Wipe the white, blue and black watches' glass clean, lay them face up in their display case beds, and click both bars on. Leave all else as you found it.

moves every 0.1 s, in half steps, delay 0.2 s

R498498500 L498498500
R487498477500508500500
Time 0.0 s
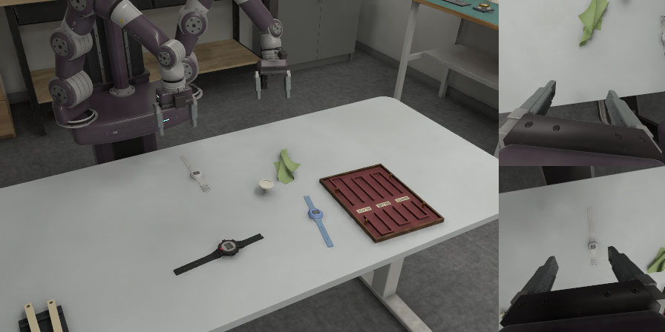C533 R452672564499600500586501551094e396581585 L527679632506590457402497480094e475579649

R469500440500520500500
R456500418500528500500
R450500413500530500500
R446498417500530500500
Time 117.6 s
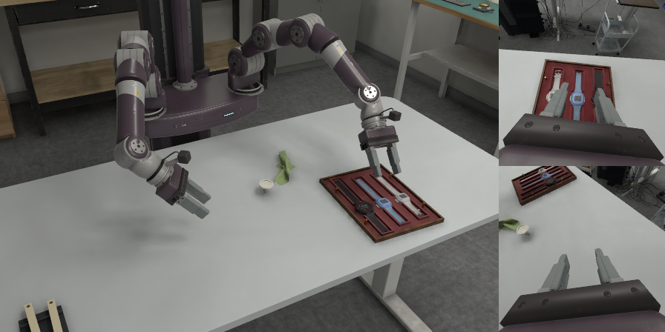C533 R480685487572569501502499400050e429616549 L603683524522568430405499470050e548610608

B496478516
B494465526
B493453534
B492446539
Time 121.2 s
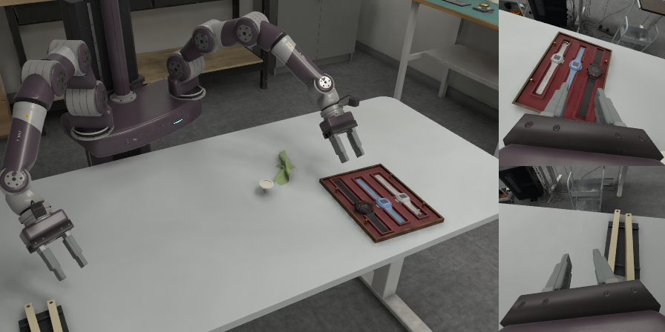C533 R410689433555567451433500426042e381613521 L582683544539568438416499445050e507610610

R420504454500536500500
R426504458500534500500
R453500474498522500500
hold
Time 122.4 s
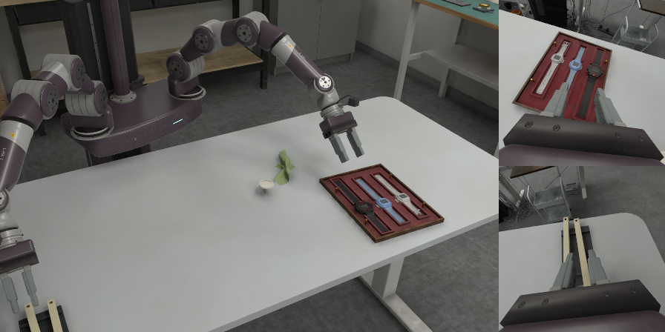C533 R396694410538568437414500449026e378622511 L582683544540568439416499445050e507610610

R513536487
R502530498
R500526500498500500500
R500514502
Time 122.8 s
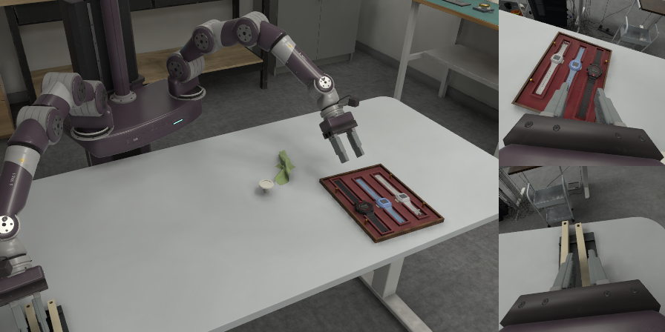C533 R401702403539567437415500447026e381634502 L582683544540568439416499445050e507610610

hold
R500496502
hold
R500498502500500500474
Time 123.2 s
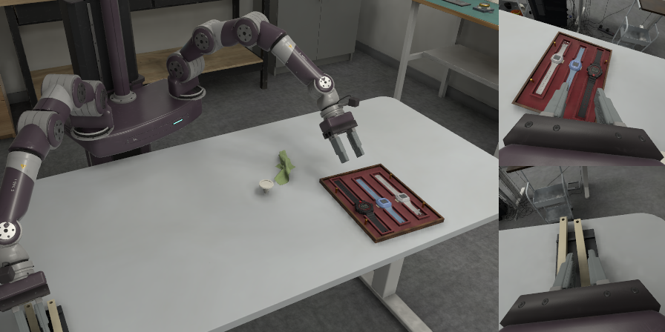C533 R401705402539567437415500447026e381637502 L582683544540568439416499445050e507610611

hold
hold
hold
R500492502
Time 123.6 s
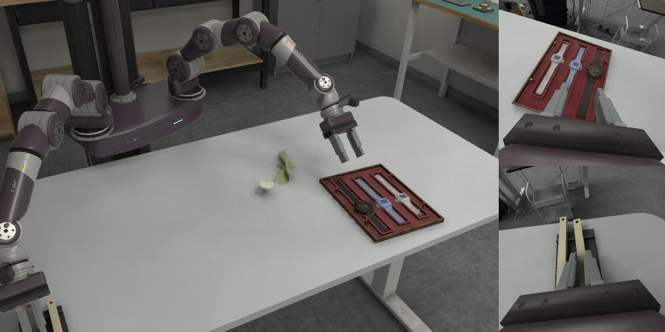C533 R401705402539567437415500447015e381638502 L582683544540568439416499445050e507610611

R500472502
R502448504
R517430515500496500500
R539426524500492500500
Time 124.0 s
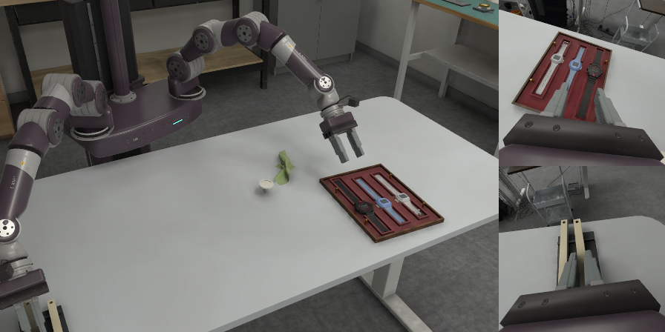C533 R401702402539567437415500447015e381636502 L582683544540568439416499445050e507610610

R564448535500488500500
R588476547500482500500
R597492553500480500500
R597496553502482500500
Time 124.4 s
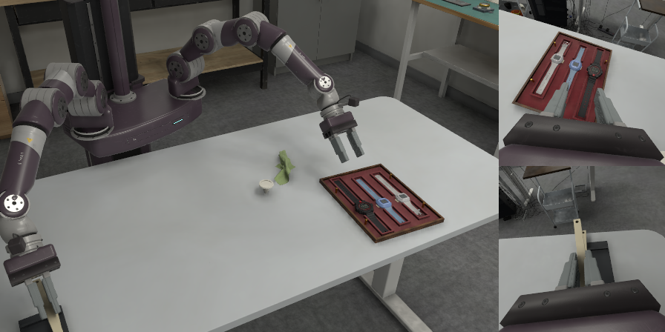C533 R412690408543567439419499441015e384624506 L582683544540568439416499445050e507610610

R595498553502482500500e539492522 Le502500500
R595498553500480500500
R595496553500480498500
R595496553500482498500
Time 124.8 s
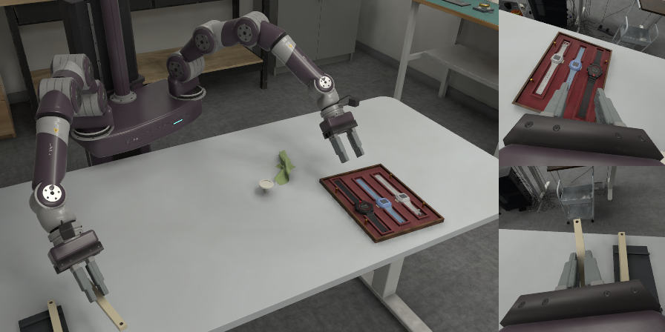C533 R433689419551567446428499431015e393620511 L582683544540568439416499445050e507610610

R595498553500482500500
R595498553500480500500
R595498553500480500500
R587498551500482498500
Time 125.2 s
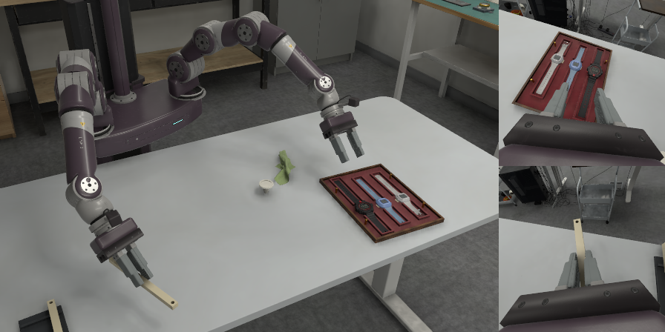C533 R454689430558567454438499422015e401618516 L583683544540568439416499445050e507610610

R552498533
R515496511500496500500
hold
hold
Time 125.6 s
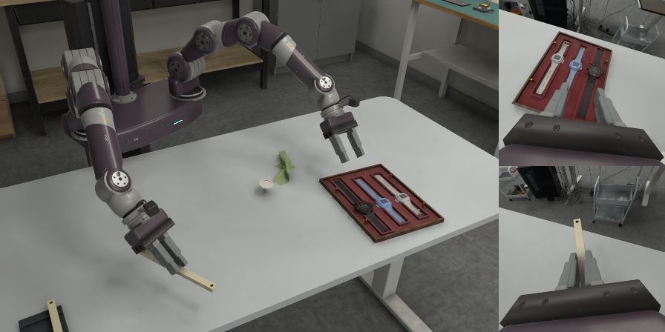C533 R470689438562567460446499416015e408618518 L583683544539568439416499445050e507610610

hold
hold
B500501503
B502502513
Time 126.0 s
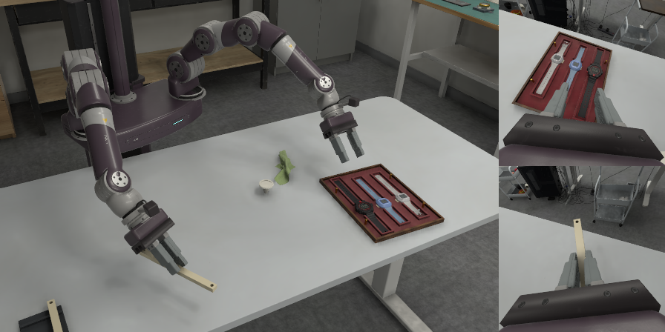C533 R469689438562567460447499415015e409618518 L583683544540568438416499445050e507610610

B504504527
B505507541
B506510553
B508511562
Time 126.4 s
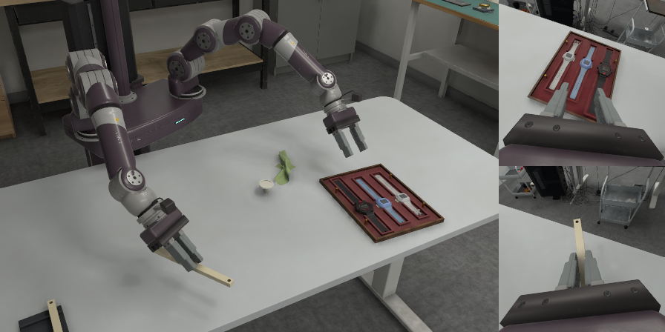C533 R481689442565567464452499412015e414618518 L588683555543568441420500441050e509610615

R500496504 B508512569
B508513572
B509513571
B509512569
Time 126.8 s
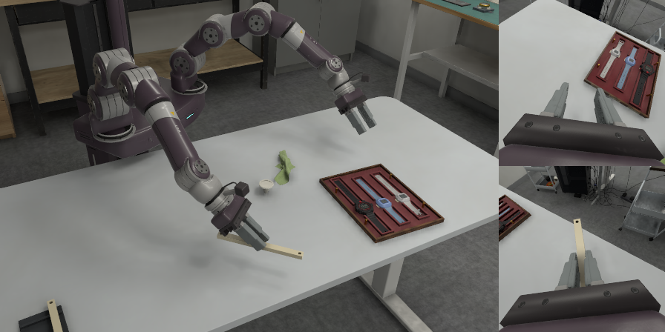C533 R526689465571567479472499404015e445618525 L605683599555568452435499424050e514610641

B507511563
B506509553
B505507543
B504505530
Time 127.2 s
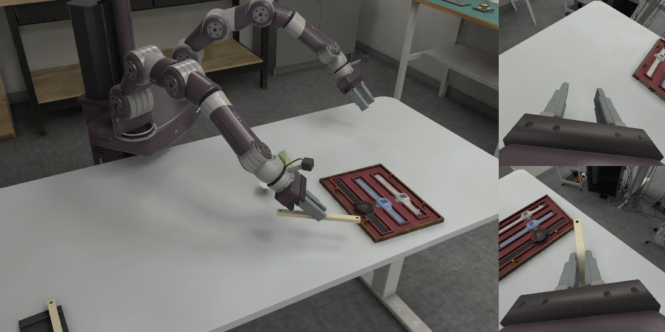C533 R559689493574567493491499400015e468618536 L611683639563568463450499413050e514610663

B502503515
hold
hold
hold
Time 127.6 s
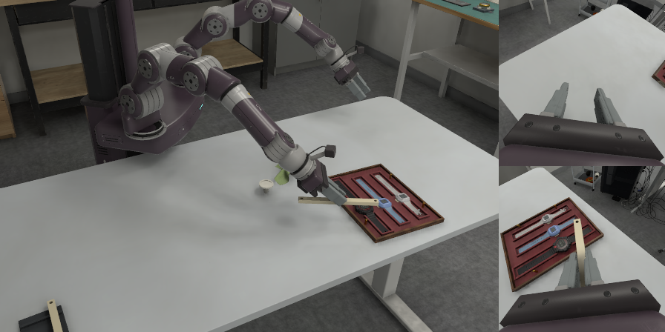C533 R568689502574567497497499400015e475618540 L612684651565568467455499410050e513610669

hold
hold
hold
R502498506500498500500
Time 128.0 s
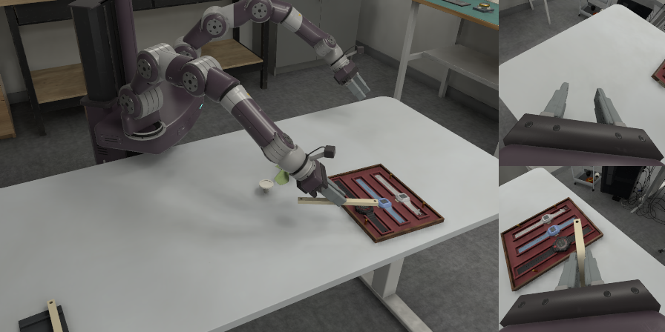C533 R568689502574567497497499400015e475618539 L611683650565568467455499410050e513610669

R526500537500488500500
R554502571500476500500
R568504588500470500500
R567504590502470498500
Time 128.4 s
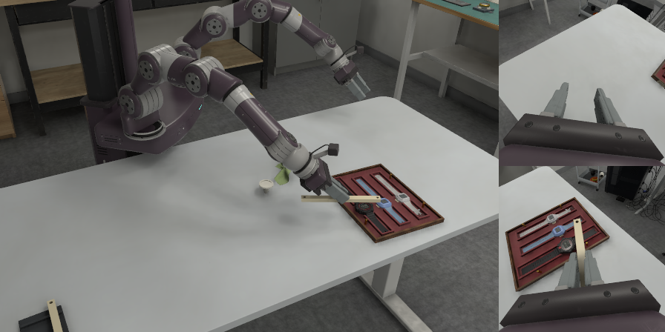C533 R572690507574567502503499400015e476619540 L611683650565568467455499410050e513610669

R565502590502470498500
R564504587500470498500
R560514583500472498500
R552522573502476498500
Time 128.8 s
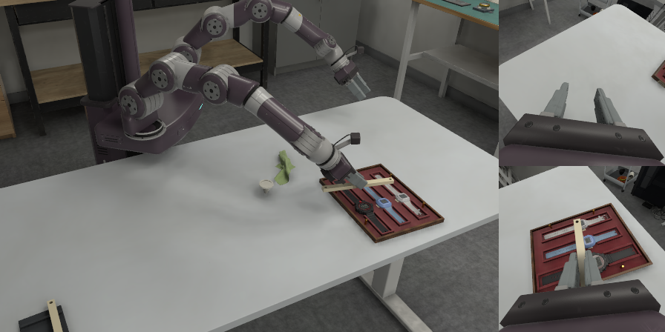C533 R587691526571568519526500403015e486626544 L612683650565568467455499410050e513610669

R530514544502486498500
R507504514
hold
R496496500500500498500
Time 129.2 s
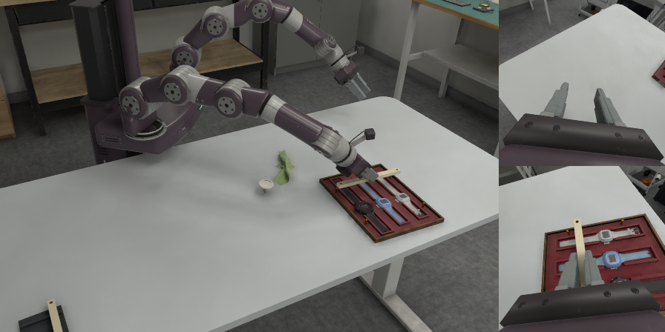C533 R596695538568567529539500408015e495637547 L612684650565568467455499410050e513610669

hold
hold
R496510530
R495522556500498500500
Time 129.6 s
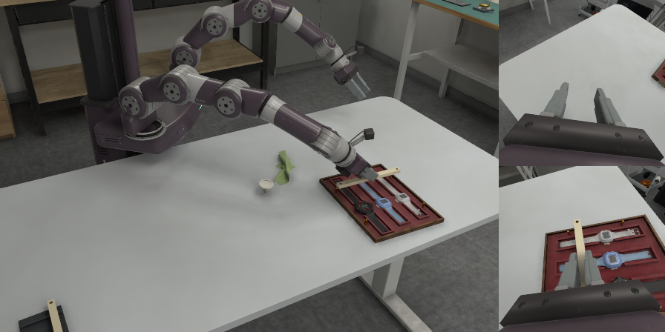C533 R596695538568567529539500408015e494638547 L612683650565568467455499410050e513610669

R496526546
R497524522
R498516508500500500500
R498504502
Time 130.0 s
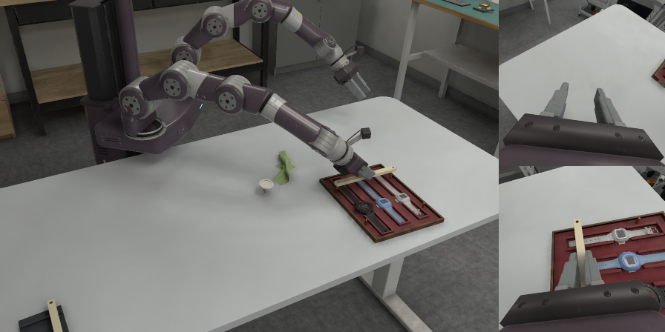C533 R596700546568567530540500408015e495637551 L612683651565568467455499410050e513610669

hold
hold
R496500500
R496502500
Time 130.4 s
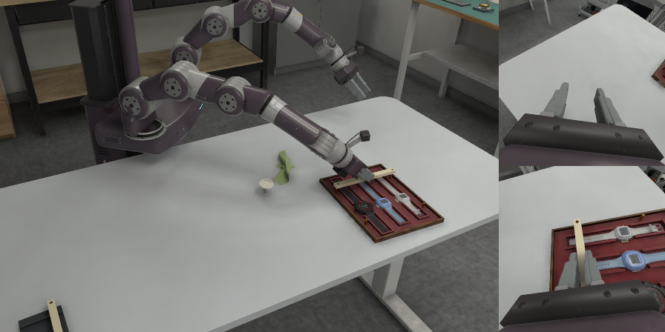C533 R596701547568567529540500408015e495638551 L612683650565568467455499410050e513610669

R496506500
R496508500
R496508500
R498508500
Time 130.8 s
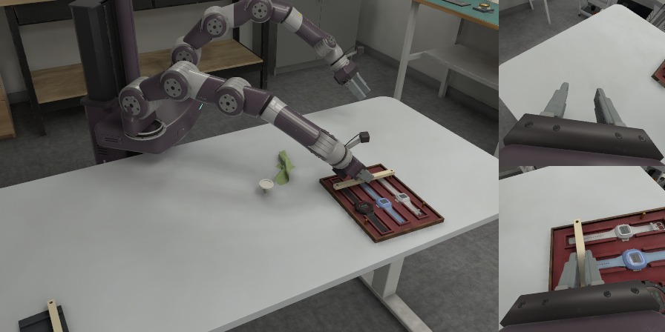C533 R596703547568567529540500408015e495638551 L612683650565568467455499410050e513610669

R498510500
R498508500
hold
R496502500498500500500
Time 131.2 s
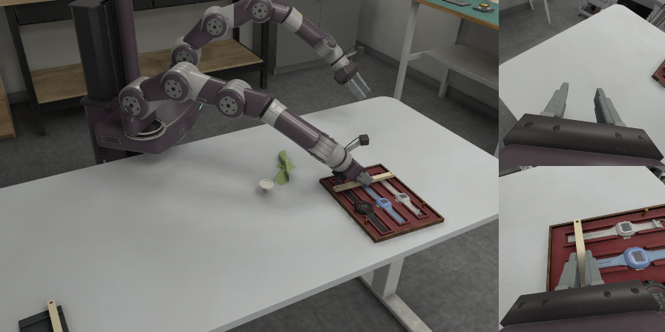C533 R596705547568567529540500408015e495640551 L612683650565568467455499410050e513610669

hold
hold
R498508500
R498514500
